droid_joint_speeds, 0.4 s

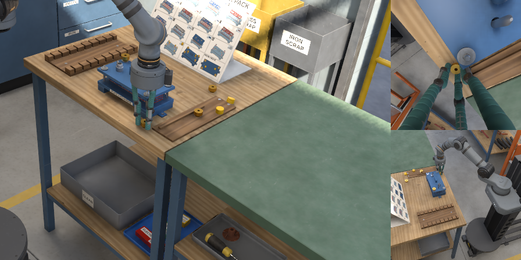R joints 51 5 57 80 -14 50 12, 409 -489 878, -1 0 -100, 98 18 -1, 26. Torso joints 818. Base. Camera -559 -1476 1812, 64 52 -57, 68 -73 10

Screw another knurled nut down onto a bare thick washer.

[0.00, 0.00, -0.04, 0.01, -0.01, 0.03, -0.01, 0.86, 0.000, 0.000, 0.000, 0.000]
